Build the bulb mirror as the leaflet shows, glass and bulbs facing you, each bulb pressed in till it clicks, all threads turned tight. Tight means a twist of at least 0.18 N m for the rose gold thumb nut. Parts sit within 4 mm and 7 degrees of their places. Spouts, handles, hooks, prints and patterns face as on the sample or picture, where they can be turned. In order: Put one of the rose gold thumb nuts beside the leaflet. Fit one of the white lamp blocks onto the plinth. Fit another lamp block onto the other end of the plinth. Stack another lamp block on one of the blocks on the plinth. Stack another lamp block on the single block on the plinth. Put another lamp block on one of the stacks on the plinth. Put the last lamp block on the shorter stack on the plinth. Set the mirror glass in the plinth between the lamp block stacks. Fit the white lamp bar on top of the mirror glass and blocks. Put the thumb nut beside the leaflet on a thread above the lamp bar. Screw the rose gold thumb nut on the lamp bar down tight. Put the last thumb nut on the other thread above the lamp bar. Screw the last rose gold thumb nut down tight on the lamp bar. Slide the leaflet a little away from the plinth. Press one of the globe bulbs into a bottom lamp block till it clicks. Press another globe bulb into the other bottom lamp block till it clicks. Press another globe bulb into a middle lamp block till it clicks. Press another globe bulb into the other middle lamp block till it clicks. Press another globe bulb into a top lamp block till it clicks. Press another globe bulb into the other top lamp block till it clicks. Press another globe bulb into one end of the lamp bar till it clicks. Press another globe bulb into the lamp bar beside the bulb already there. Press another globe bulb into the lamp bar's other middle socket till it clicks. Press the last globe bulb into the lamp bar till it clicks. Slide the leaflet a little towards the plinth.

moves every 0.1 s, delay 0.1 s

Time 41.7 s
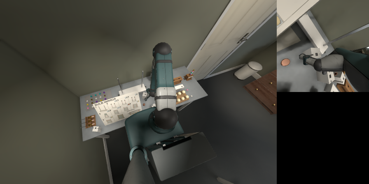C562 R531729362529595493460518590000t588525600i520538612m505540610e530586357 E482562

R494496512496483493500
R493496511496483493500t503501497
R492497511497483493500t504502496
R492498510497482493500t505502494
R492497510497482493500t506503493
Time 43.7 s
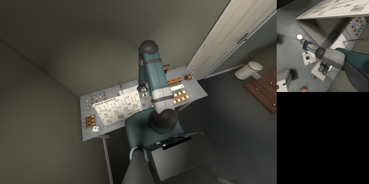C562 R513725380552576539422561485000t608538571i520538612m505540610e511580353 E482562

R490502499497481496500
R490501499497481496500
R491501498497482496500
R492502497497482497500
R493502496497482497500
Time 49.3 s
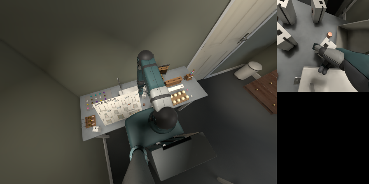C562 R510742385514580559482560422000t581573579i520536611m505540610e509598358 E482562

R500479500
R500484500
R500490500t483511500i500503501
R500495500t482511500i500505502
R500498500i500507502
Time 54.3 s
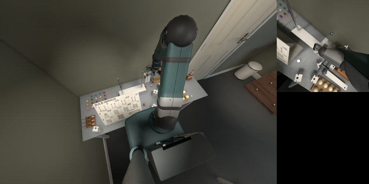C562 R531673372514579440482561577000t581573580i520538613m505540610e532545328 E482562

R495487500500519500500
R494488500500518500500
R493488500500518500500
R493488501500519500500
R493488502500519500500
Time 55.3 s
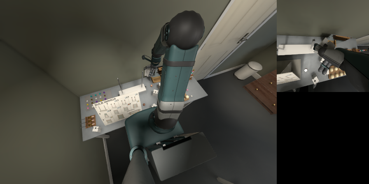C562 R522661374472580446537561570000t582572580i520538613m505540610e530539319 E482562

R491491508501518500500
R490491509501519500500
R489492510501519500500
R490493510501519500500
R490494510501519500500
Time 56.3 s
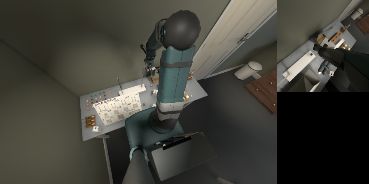C562 R510654386445580478573560533000t581573580i520538613m505540610e527538317 E482562

hold
hold
R496498504501507500500
R493497508501514500500
R493499508501514500500
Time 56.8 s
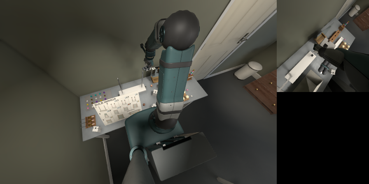C562 R509653388443580484576560527000t581573580i520538613m505540610e526538317 E482562

R495502506500511500500
R497506504500506500500
R499508501
R500506500
hold
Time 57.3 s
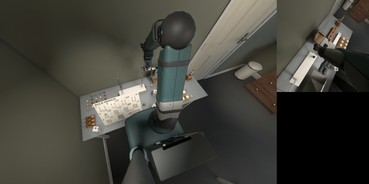C562 R507656390441580491578560516000t582572580i520538613m505540610e525539319 E482562

hold
hold
hold
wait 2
R497500498
R492500496500499500500
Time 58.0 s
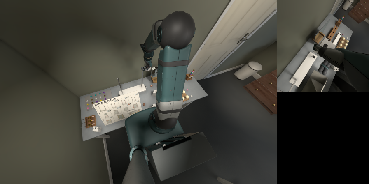C562 R507656390441580491578560516000t581573580i520538613m505540610e525540319 E482562

R486499494500497500500
R483500493499496500500
R484502493499497500500
R487505495499498500500
R492508497
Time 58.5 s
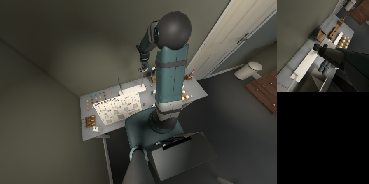C562 R499657387441580488578560519000t581573580i520538613m505540610e523539318 E482562

R498510499500499500500
R500509499
R501506500
R500503500
hold
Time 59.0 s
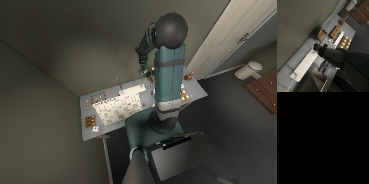C562 R498661386441580487577560520000t581573580i520538613m505540610e521541321 E482562

hold
hold
R501502500
R500504500
R500507500
R500508500
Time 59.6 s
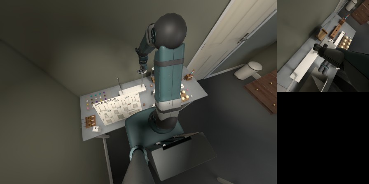C562 R498662386441580487577560520000t581573580i520538613m505540610e521541322 E482562

R500507500
R500505500
R500503500
hold
hold
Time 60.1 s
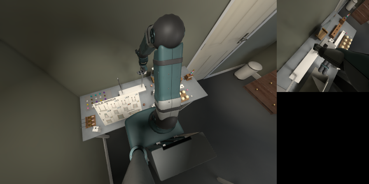C562 R498665386441580487577560520000t581573580i520537612m505540610e521543323 E482562

hold
R500504501t490507500i500501500
R500511501
R500520500i500500499
R500528500
R500535501
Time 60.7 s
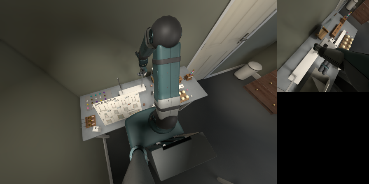C562 R498671386441580487577560520000t582573580i520538612m505540610e520545326 E482562

R501538501t493504501
R501539501
R501539501
R501539501
R501538501
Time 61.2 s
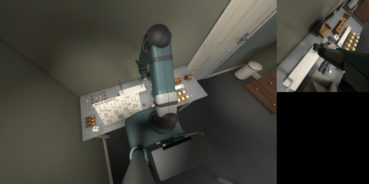C562 R498692386441580486577560520000t583571580i520538612m505540610e517556338 E482562

R501538501
R501539501
R501539501
R501539501
R501538501
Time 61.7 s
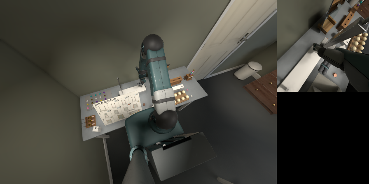C562 R498713386442580486577560520000t584570580i520538612m505540610e515571349 E482562

R501538501
R501537501
R501534501
R501527501
R501519500
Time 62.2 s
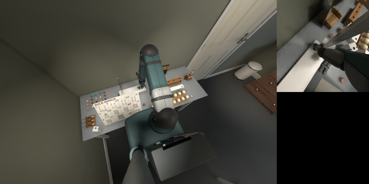C562 R498732386442580486577560520000t584570580i520538612m505540610e513588356 E482562

R501512501
R501507501
R501503501
hold
hold
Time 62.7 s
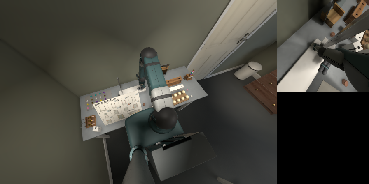C562 R498737386441580487577560521000t585570580i520537611m505540610e513594358 E482562

Rt509492499
Rt508494497
Rt508495496
R500500501t507494496
Rt505493499
Rt504493500
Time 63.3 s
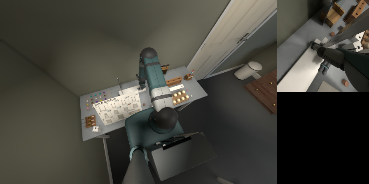C562 R498737386441580487577560520000t595562576i520537611m505540610e513594358 E482562

Rt503493501
Rt503494500
Rt503494499
Rt503495499
Rt503495499
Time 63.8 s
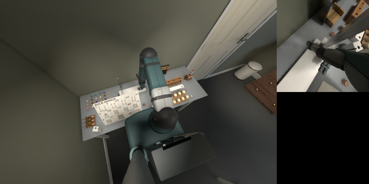C562 R498737386441580487577560520000t600552576i520537611m505540610e513594358 E482562

Rt503494499
hold
R500496499t502495499
R500491497t502495498
R498481495t502495498i500499500
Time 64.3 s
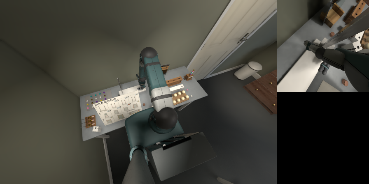C562 R498736386441580487577560520000t603545575i520538612m505540610e513593358 E482562

R497474494t503494498
R496472491501501500500t503494498
R496477484502504501500t503496498
R501486472503509501500t502498498
R507495463503515502500
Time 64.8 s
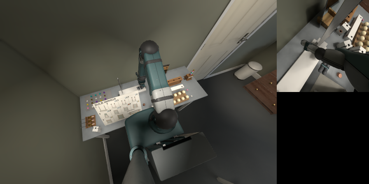C562 R497724380440580492578560518000t607538572i520537612m505540610e512581353 E482562

R512500467503518502500
R516502478502518502500
R519502490500518501500
R520502499499518501500
R521502504499519501500
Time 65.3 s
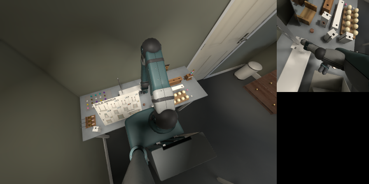C562 R505723369439578515578562495000t608538571i520537612m505540610e514577352 E482562

R521502507499519501500
R522502511498518501500
R522502513498518501500
R523502514499519501500
R523502514499519501500
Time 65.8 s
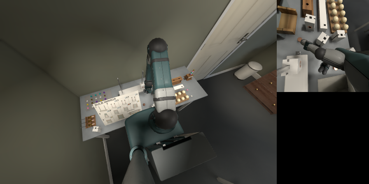C562 R516725375446578533570563467000t608538571i520537612m505540610e522578354 E482562

R524502516498518501500
R524502516498518501500
R525502517499518501500
R525502518499518500500
R526502519498519500500
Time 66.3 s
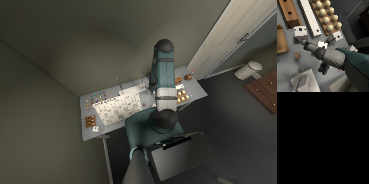C562 R530726384459578547554562444000t608538571i520537612m505540610e531580355 E482562

R527502519498519500500
R527502519499519500500
R527501519499518500500
R528501519499518500500
R528502518499517500500
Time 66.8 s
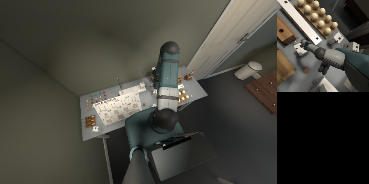C562 R545727395477579556531561427000t608538571i520537612m505540610e540584356 E482562

R524502516499515500500
R519501513500512500500
R513500509500508500500
R508500505500505500500
hold
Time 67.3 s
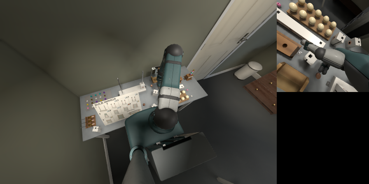C562 R556727402490580559514560421000t608538571i520537612m505540610e546588357 E482562

hold
hold
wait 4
R499501505
R498503510
R497506518
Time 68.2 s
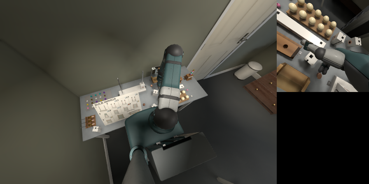C562 R556728403490580559513560421000t608538571i520537612m505540610e546589357 E482562

R495510524
R495517522
R497523516
R499524508
R500524503
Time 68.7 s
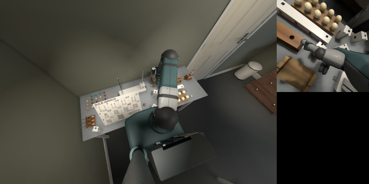C562 R554735413490580559513560421000t608538571i520537612m505540610e544600360 E482562

R501522500
R502518500
R502512500
R502507500
R501503500
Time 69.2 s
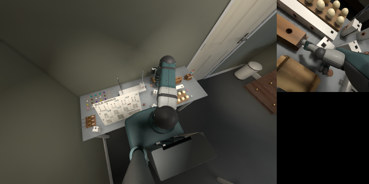C562 R555745414490580559513560421000t608538571i520537612m505540610e545610361 E482562

hold
hold
hold
Rt495513505
Rt490518506
Rt480525505
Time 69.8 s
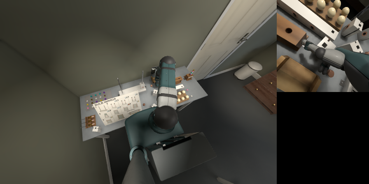C562 R555746414490580559513560421000t606543573i520537612m505540610e545611361 E482562

Rt478525503
Rt476522500
Rt474519498
Rt473517497
Rt473515496
R500502499t474513496
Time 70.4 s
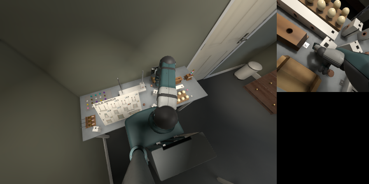C562 R555746414490580559513560421000t581571575i520538612m505540610e545610361 E482562

Rt474513497
Rt474513498
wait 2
R500499499
R500495499
R500488500
R500481500
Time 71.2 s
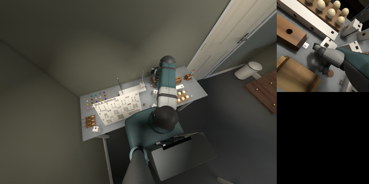C562 R555745413490580559513560421000t580571576i520538612m505540610e545609361 E482562

R500478500
R500478500
R500484500
R500490500
R500495500
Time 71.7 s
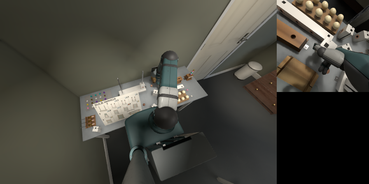C562 R555735414490580560513560421000t580571576i520538612m505540610e545600360 E482562

hold
hold
R498495500500499500500
R495490499500497500500
R489481498500496500500
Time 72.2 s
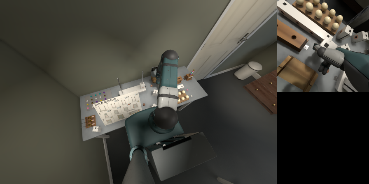C562 R555733414490580559513560421000t580571576i520538612m505540610e545598359 E482562

R484473496500495500500
R479463496501493500500
R476457495501491500500
R473453496501490500500
R473452496501490500500
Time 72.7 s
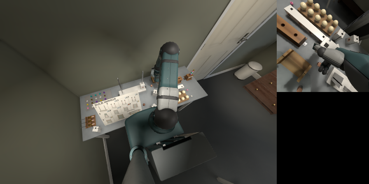C562 R545717412483579559522561424000t580571576i520538612m505540610e539582356 E482562

R472452498501490500500
R471453501501490500500
R470455505501490500500
R468457508501490500500
R467460510501489500500
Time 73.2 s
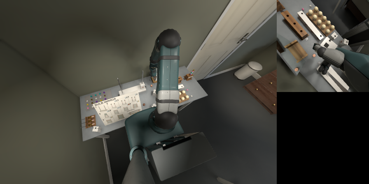C562 R529691411473577557536563431000t580571576i520538612m505540610e530563345 E482562

R465462513501489500500
R463465514501489500500
R460469514502488500500
R456474511503486500500
R452478505503484500500
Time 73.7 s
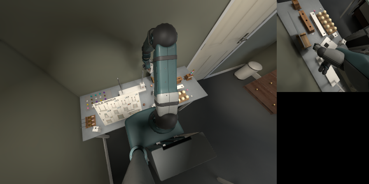C562 R507670418460576552550565443000t580571576i520539613m505540610e520555338 E482562

R450482496503483500500
R450485489503483500500
R453488479501482499500
R455489472500481499500
R458491467499481499500
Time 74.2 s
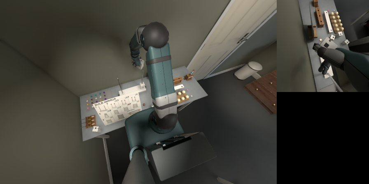C562 R483662414447574541564567462000t580571576i520538612m505540610e512551332 E482562

R460492464499481499500
R462492462499481498500
R463492461498481498500
R465493461498481498500
R466493462498481498500
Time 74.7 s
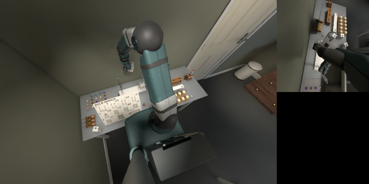C562 R461658393438576519575564486000t580571576i520538612m505540610e505546322 E482562

R468493462498481498500
R470493463498481498500
R473493465498481498500
R476494469499482499500
R483497476499485499500
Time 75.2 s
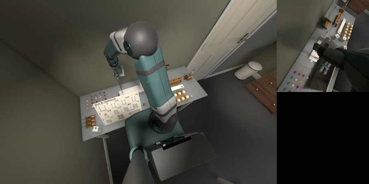C562 R444654372438579495578562512000t580571576i520538612m505540610e500543313 E482562

R489499484499488499500
R495504493
R499508498500498500500
R500507500
hold
